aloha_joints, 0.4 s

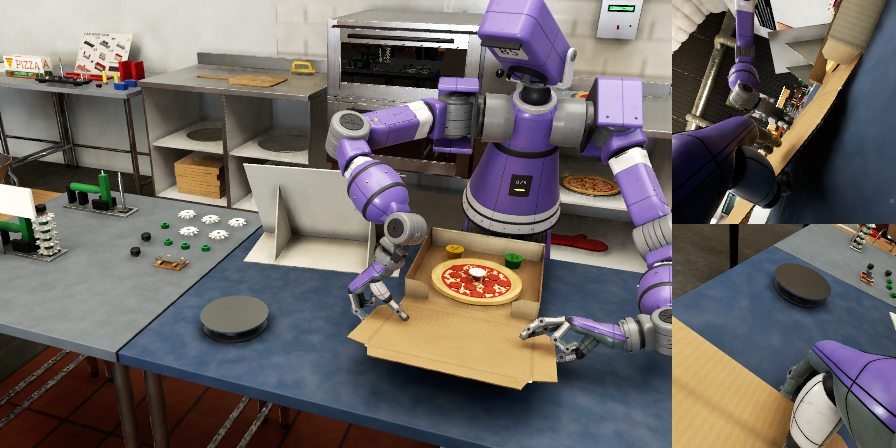R joints 114 54 -117 98 64 -77 154, 510 -328 853, 21 23 -95, -11 -96 -26, 56, tips 7 -27 116, 21 44 118, 5 45 116, -10 40 66. L joints 68 21 -38 51 116 -74 -128, 570 39 854, 34 -64 -69, 43 76 -49, 45, tips 19 -53 117, 22 -113 121, 4 -115 124, -10 -40 66. Torso joints 444. Base. Camera 1591 -199 1570, -90 -17 -41, -20 98 1
[1.183, 0.365, -0.672, 0.889, 2.033, -1.300, -2.233, 0.47, 0.019, -0.053, 0.117, 0.022, -0.113, 0.121, 0.004, -0.115, 0.124, -0.010, -0.040, 0.066, 1.990, 0.949, -2.036, 1.717, 1.119, -1.343, 2.681, 0.59, 0.007, -0.027, 0.116, 0.021, 0.044, 0.118, 0.005, 0.045, 0.116, -0.010, 0.040, 0.066, 0.444, 0.000, 0.000, 0.000]

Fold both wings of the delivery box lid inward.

[1.158, 0.478, -0.784, 1.245, 1.793, -1.029, -1.875, 0.46, 0.019, -0.055, 0.116, 0.022, -0.113, 0.121, 0.004, -0.115, 0.124, -0.009, -0.040, 0.066, 1.992, 0.931, -2.040, 1.708, 1.117, -1.372, 2.688, 0.59, 0.007, -0.031, 0.113, 0.020, 0.039, 0.117, 0.005, 0.045, 0.116, -0.010, 0.041, 0.065, 0.444, 0.000, 0.000, 0.000]
